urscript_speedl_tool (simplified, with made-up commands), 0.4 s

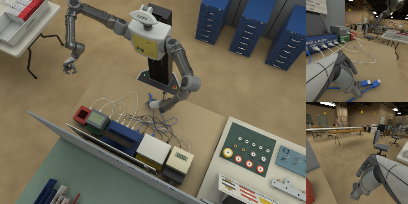R -746 1616 1032, 2 85 -53, -100 0 -5, 10, tips 17 32 122, 18 70 123, 7 47 80, -11 43 71. L -110 1803 863, -22 76 61, 94 0 35, 12, tips 16 -31 122, 18 -71 123, 7 -47 80, -11 -43 71. Base. Camera 1838, -5 90 43, 100 5 0

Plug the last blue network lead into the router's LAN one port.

right: speedl(in_tool([0.000, 0.000, 0.000, 0.00, 0.00, 0.00]), a=5)
right: rq_move(231)
right: set_thumb([0.000, 0.000, 0.000])
right: set_index([0.000, 0.000, 0.000])
right: set_middle([0.000, 0.000, 0.000])
right: set_ring([0.000, 0.000, 0.000])
left: speedl(in_tool([0.006, 0.005, 0.067, -0.09, 0.00, 0.10]), a=5)
left: rq_move(226)
left: set_thumb([0.000, 0.000, 0.000])
left: set_index([0.000, 0.000, 0.000])
left: set_middle([0.000, 0.000, 0.000])
left: set_ring([0.000, 0.000, 0.000])
set_base([0.000, 0.000, 0.000])
